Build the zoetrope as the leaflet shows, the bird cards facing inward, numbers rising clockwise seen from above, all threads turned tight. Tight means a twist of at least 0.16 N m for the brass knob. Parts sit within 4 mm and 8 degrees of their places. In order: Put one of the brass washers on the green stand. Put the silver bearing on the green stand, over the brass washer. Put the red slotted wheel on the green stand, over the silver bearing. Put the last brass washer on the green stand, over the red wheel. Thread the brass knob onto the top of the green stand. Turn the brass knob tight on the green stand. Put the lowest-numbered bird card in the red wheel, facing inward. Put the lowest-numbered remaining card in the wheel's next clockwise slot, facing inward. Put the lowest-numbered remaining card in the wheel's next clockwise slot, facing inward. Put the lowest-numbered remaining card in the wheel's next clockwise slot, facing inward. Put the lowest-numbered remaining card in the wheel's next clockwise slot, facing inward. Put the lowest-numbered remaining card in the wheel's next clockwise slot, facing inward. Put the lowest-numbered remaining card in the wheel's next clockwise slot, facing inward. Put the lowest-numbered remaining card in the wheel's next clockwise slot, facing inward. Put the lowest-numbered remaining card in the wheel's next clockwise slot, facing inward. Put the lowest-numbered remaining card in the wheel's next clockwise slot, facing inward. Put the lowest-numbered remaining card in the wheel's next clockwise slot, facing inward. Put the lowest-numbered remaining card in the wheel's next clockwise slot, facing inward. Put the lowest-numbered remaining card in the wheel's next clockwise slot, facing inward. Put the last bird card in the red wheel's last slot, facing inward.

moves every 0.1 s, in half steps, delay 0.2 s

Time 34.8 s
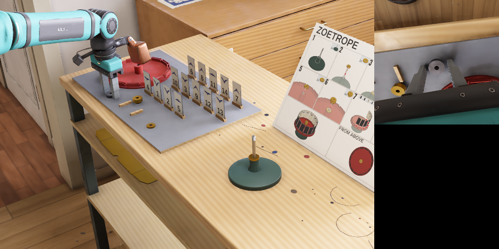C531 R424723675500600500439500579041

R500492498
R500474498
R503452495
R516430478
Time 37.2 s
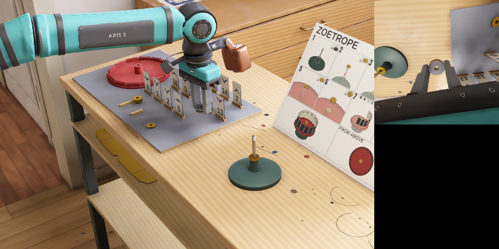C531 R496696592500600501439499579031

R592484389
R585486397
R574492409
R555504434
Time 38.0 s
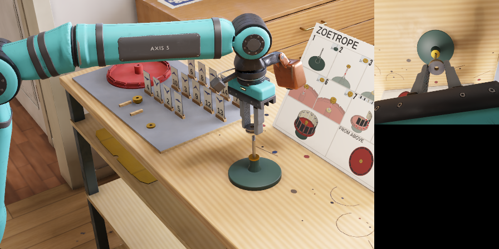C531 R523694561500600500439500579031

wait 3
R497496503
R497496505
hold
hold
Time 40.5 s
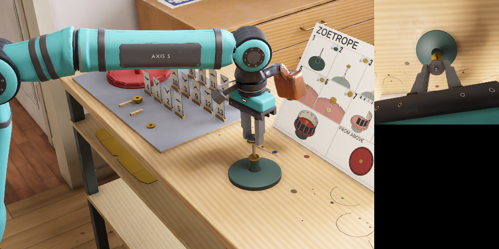C531 R523702561500600500439500579031

hold
hold
hold
R496498501
R496502501
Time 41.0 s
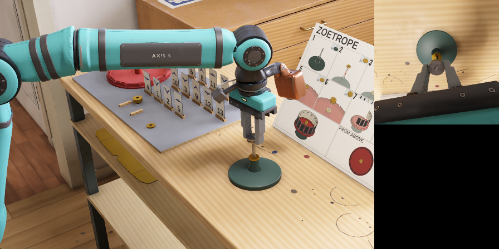C531 R523700561500600500439500579031

R496504501
R496506501
hold
R496504501
R498498500
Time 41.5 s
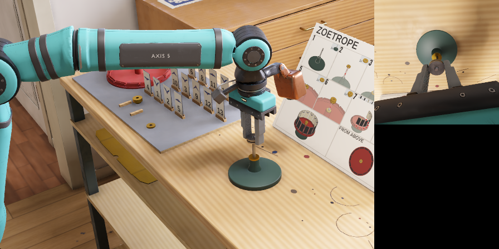C531 R523701561501600500439500579031

R498498500
R498502500
R498504500
R498506502
R498504502
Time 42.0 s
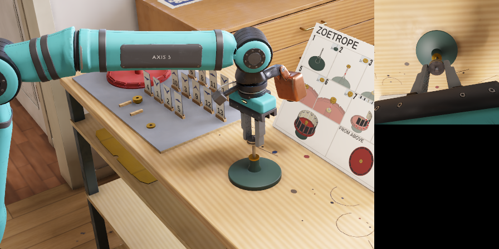C531 R523702561500600500439500579031

R496504501
R496504501
R496504501
R498506500
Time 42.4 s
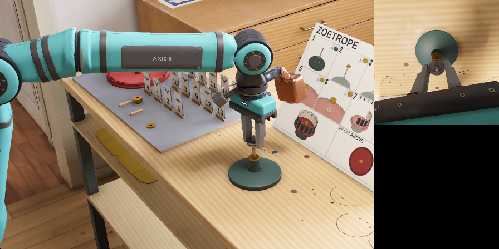C531 R523703561500600500439500579031

R498506500
R498504500
R498504500
R498504500
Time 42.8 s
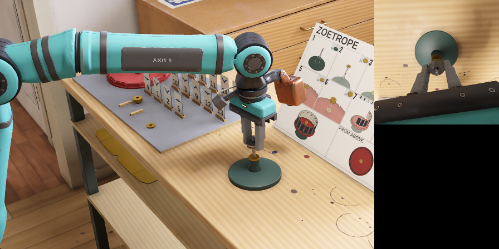C531 R523705561500600500439500579031

R498504500
R498504500
R496504501
R497506503
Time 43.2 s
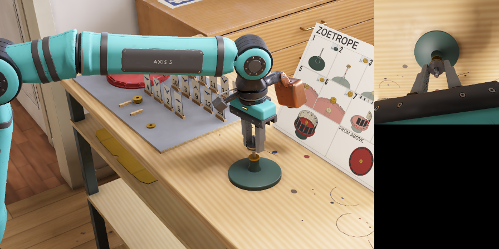C531 R523706561500600500439500579031

R497506503
R498506500
R498504500
R498504500
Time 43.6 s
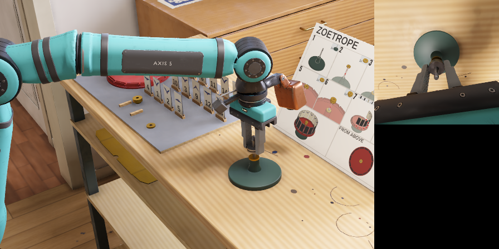C531 R523707561500600500439500579031

R498504500
R498504500
R498504500
R496504501
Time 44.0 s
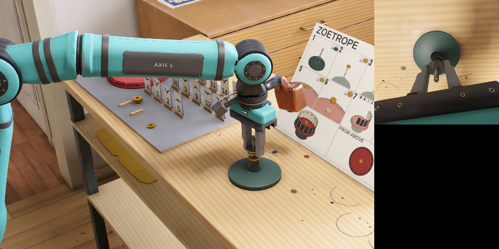C531 R523709561500600500439500579031

R496504501
R498504500
R498506500
R498506500
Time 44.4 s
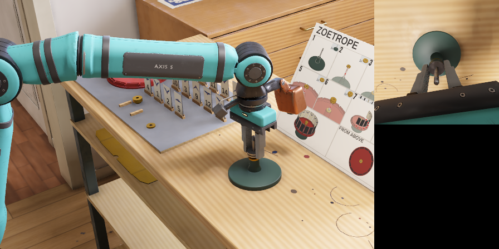C531 R523710561500600500439500579031

R498506502
R497504503
R496504501
R496506501
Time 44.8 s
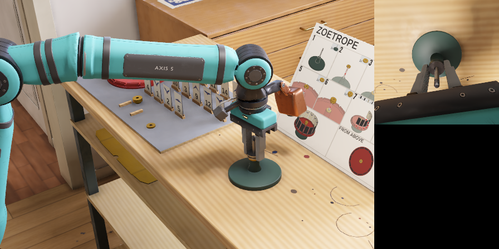C531 R523711561500600500439500579031

hold
R498508500
hold
R498506500
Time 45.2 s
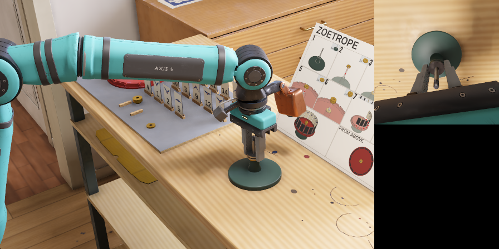C531 R523712561500600500439500579031

R498504500
hold
R498498500
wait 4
R496498501500500500513
hold
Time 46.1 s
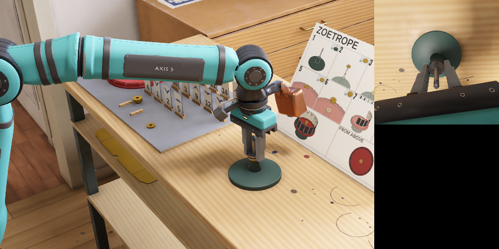C531 R523712561500600500439500579031

R498496500
R498482500
R498460500
R497428503
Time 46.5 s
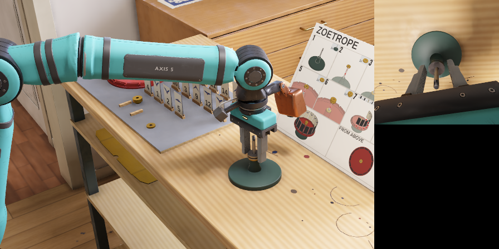C531 R523712561500600500439500579044

R494400508
R479400535
R460422575
R443454609
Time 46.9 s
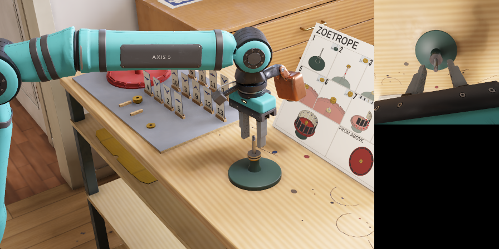C531 R523699562500600500439500579044

R433476628
R430490633
R430498633
R430498633
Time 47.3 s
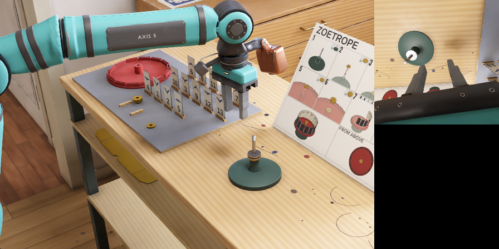C531 R513691580500600500439500579044

R430498633
R430498633
R430500633
R430504633
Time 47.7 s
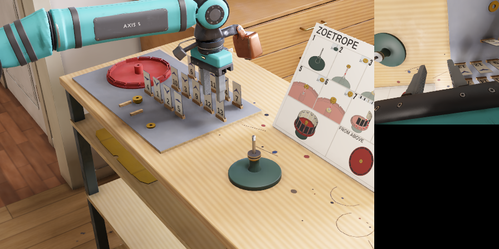C531 R500691604500600499439501579044

R430506633
R430508633
R430508633
R430512633
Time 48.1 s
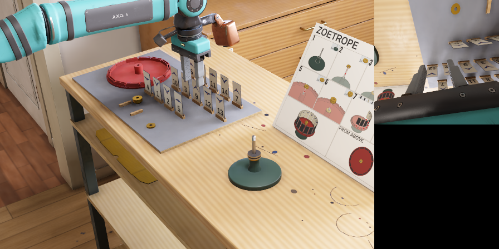C531 R488692628500600499439501579044

R432514632
R431516630
R431516630
R431520630
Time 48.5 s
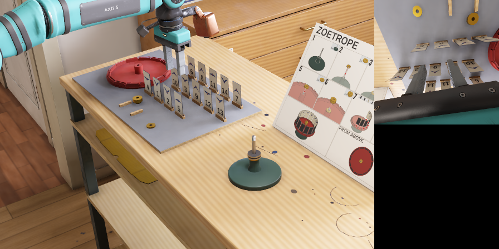C531 R477694649500600499439501579044

R431522630
R431522630
R431522630
R433522630
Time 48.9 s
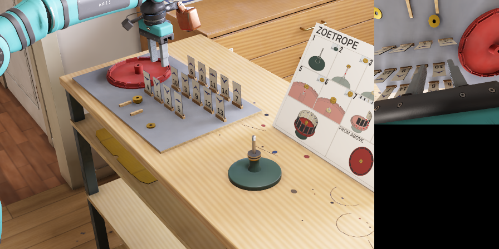C531 R463698675500600499439501579044

R433524628
R437530619
R445538603
R461542574
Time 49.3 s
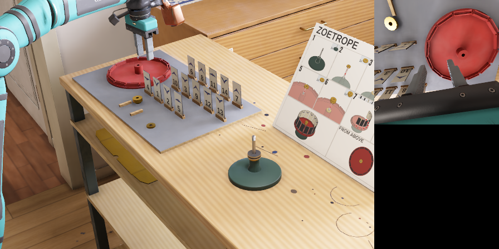C531 R450702699500600499439501579044

R477544544
R488534519
R495518503
hold
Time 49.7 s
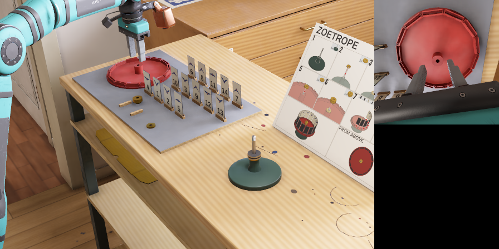C531 R444710711500600499439501579044

hold
R500498498
hold
hold
R499496496
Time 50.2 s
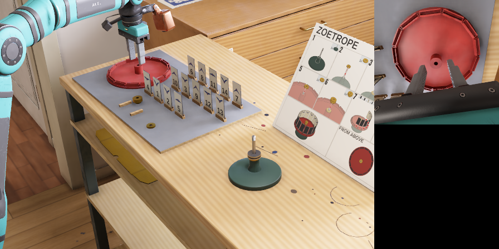C531 R443712712500600500439500579044

R501496494
hold
hold
hold
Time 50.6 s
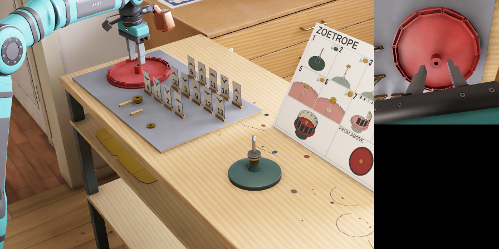C531 R443712711500600500439500579044

R500500498
R499518496
R499536496
R499544496
R500540498
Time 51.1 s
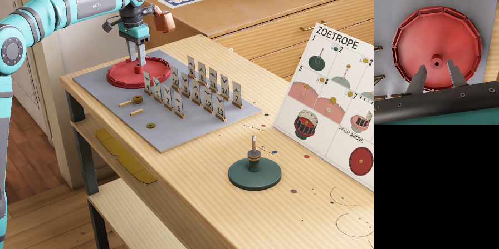C531 R444714711500600500439500579044

R498524498
hold
hold
hold
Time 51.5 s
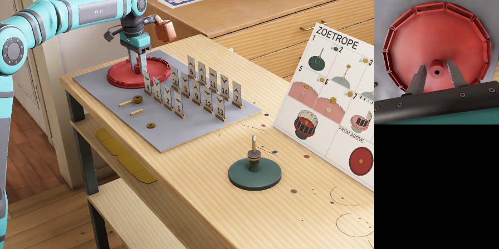C531 R444721711500600500439500579044

R500496498500500500460
R500498498500500500460
R500498498500500500464
hold
R499494496
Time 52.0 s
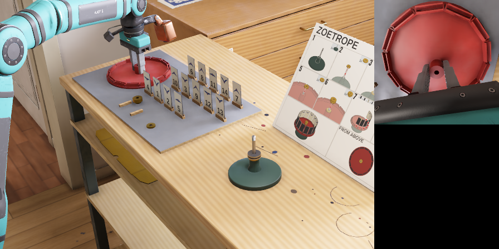C531 R443721711500600500439500579028

R499476496
R499454496
R500422498
R501402494
R510390479
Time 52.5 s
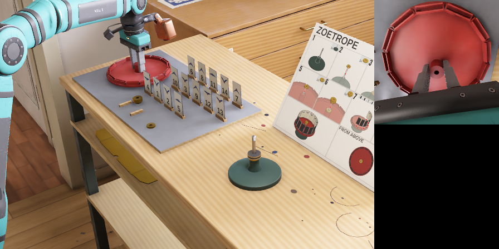C531 R444718711500600500439500579028

R519392457
R535418427
R548448403
R556472387
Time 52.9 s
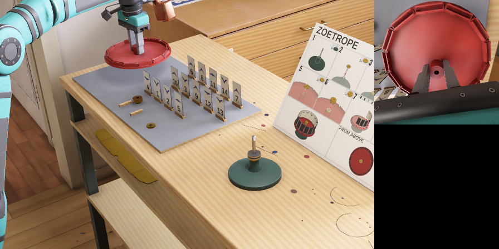C531 R445700708500600500439500579028

R559484382
R559490380
R559492380
R559492380
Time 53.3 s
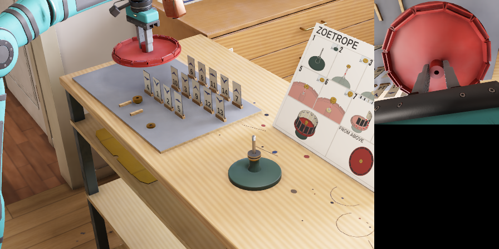C531 R455694690500600500439500579028

R559492380
R559492380
R559492380
R559492380
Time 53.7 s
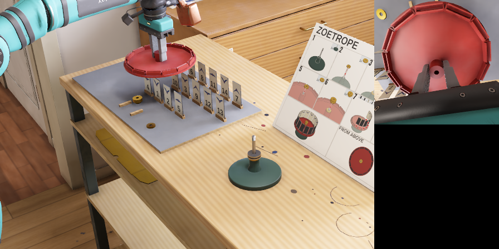C531 R466693669500600500439500579028

R559492380
R559492380
R559492380
R559492380
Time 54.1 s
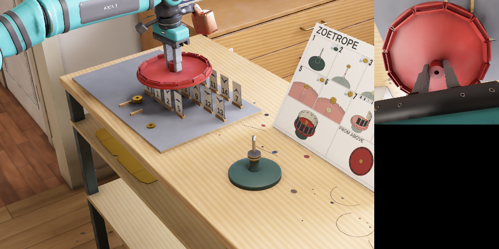C531 R477692648500600500439500579028

R559492382
R561492382
R561492382
R559492380
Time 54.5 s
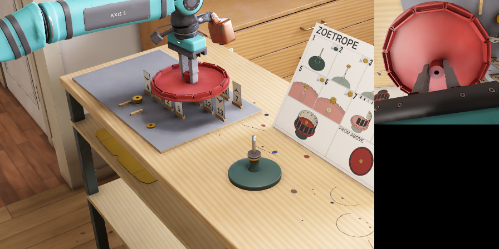C531 R487692629500600500439500579028

R559492380
R559494380
R559494382
R559494382
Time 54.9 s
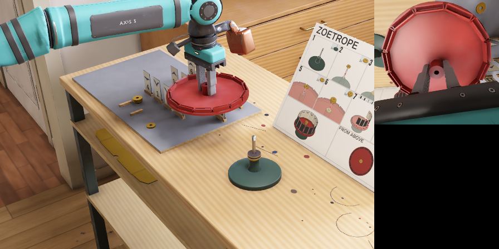C531 R499691606500600500439499579028

R559492382
R560494384
R558494386
R553496398
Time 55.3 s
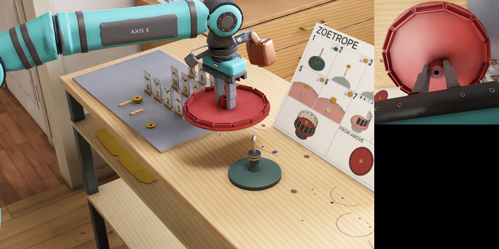C531 R510690585500600500439499579028

R544502412
R531510438
R520516461
R508512482
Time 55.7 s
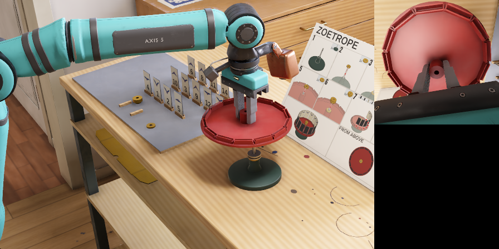C531 R520690566500600500439499579028

hold
hold
hold
hold
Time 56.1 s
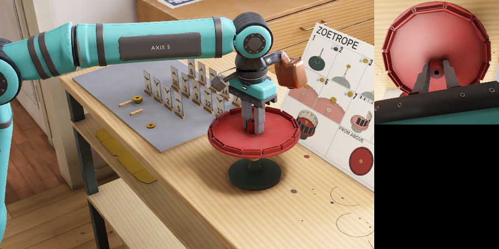C531 R523693560500600500439500579028

hold
hold
R497496505
hold
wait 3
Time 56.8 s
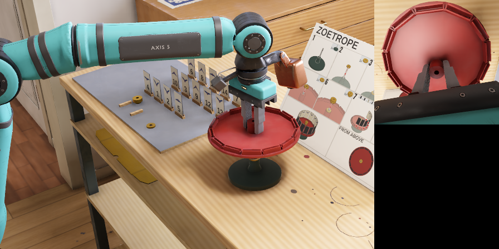C531 R523693561500600500439500579028

R496498501
R496500501
R496504501
R498508500
R498510500
R498510500
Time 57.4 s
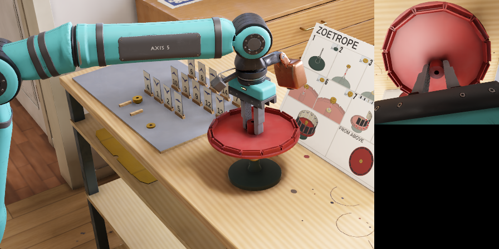C531 R523693561500600500439500579028

R496508501
R496508501
R496508501
R498510500
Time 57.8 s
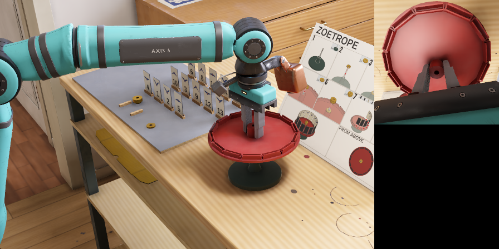C531 R523696561500600500439500579028

R498510500
R498510500
R498514502
R498496500
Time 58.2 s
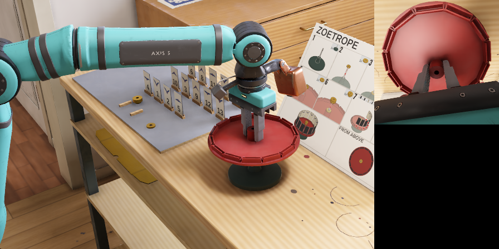C531 R523698561500600500439500579028

hold
hold
hold
hold
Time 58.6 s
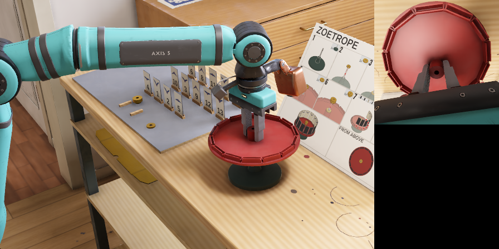C531 R523698561500600500439500579028

hold
hold
R497498503
R497502503
R498504500
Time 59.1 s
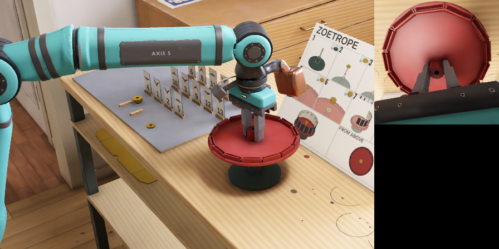C531 R523698561500600500439500579028

R498504500
R498504500
R496502501
R498502500
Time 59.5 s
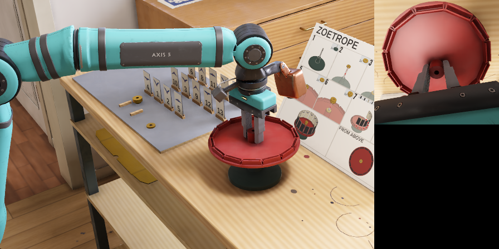C531 R523699561500600500439500579028

R498502500
R498504500
R496504501
R497504503
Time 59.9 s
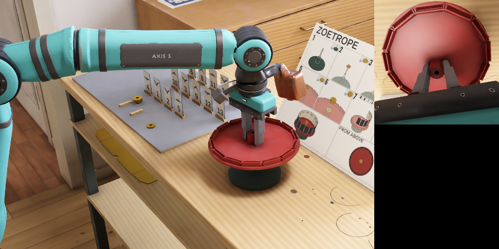C531 R523701561500600500439500579028

R498504500
R498504500
R498504500
R496502501
